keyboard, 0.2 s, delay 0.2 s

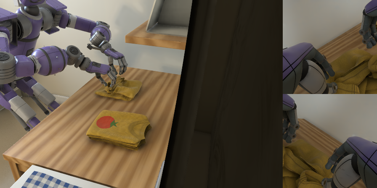R -144 516 1024, 31 94 13, 95 -30 -6, 20, tips 15 30 124, 21 65 125, 4 65 125, -13 63 122. L -109 516 1155, 20 94 -27, -85 30 43, 14, tips 15 -34 123, 21 -62 125, 4 -64 124, -13 -62 122. Base. Camera 592, 2 49 87, 100 -3 0

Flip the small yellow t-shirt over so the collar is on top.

R> d9 r8 s5 j4 z3 L> d11 r8 w1 i2 j3 z8
